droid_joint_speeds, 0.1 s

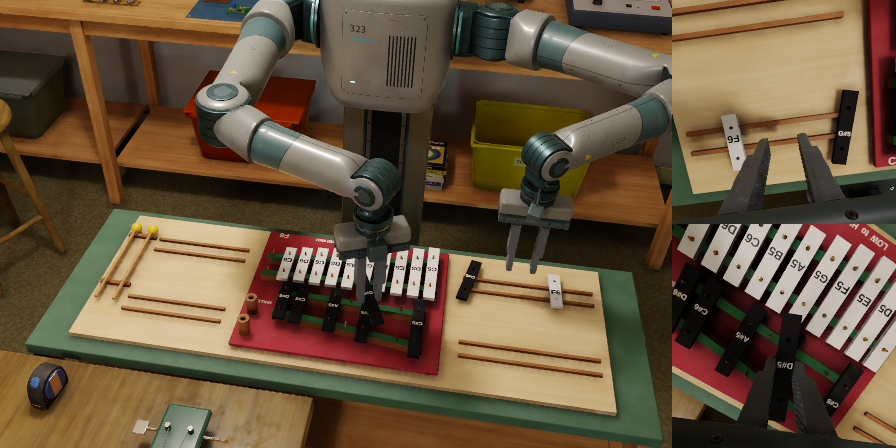R joints 88 6 -91 75 -91 89 46, 650 53 914, -2 -1 -100, -39 92 0, 21. L joints 98 62 -105 120 89 -81 58, 508 339 910, 0 -1 -100, 1 -100 1, 35. Torso joints 683. Base. Camera 1650 160 1909, -76 -13 -64, -18 98 1

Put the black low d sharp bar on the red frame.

[-0.05, -0.38, 0.00, -0.60, -0.02, -0.03, 0.59, 1.00, -0.04, 0.32, 0.03, -0.14, -0.03, -0.04, -0.44, 0.72, 0.000, 0.000, 0.000, 0.00]
